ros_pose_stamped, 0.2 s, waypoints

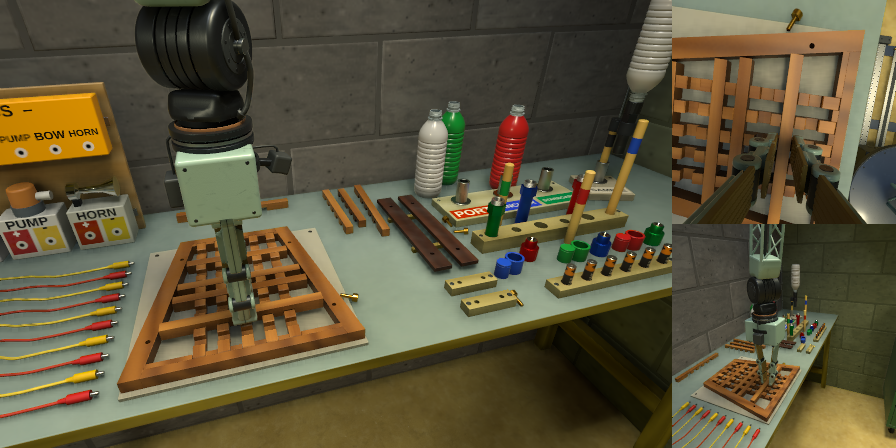R 614 -340 48, 1 0 -100, -100 0 -1, 20. Base. Camera 152 -356 429, 84 -23 -50, -27 -96 -2
pose: {position: {x: 0.6142, y: -0.3402, z: 0.0481}, orientation: {x: -0.707, y: 0.707, z: -0.003, w: 0.003}}
gripper: {position: 0.0201}
base: {forward: 0.0000, left: 0.0000, turn_left: 0.000}

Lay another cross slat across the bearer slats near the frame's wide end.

pose: {position: {x: 0.6141, y: -0.3401, z: 0.0477}, orientation: {x: -0.707, y: 0.707, z: -0.002, w: 0.003}}
gripper: {position: 0.0297}
